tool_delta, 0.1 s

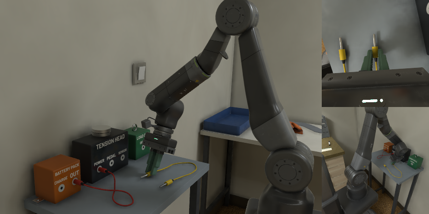R -24 431 963, -27 91 -31, -75 0 66, 12. Camera 451, 0 21 98, 100 -2 0

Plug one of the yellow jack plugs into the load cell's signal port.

R500509484496499510488
